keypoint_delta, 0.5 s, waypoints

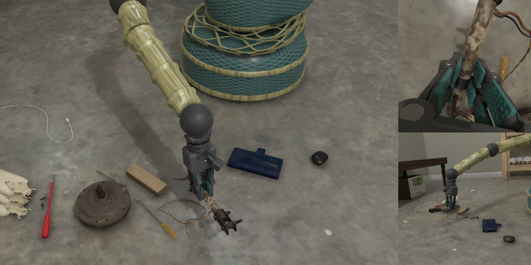R 11 877 742, 7 98 -16, -89 -1 -45, 19. Camera 1002, 0 66 75, 100 0 0

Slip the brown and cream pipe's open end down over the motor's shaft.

R363425570537441387571442404
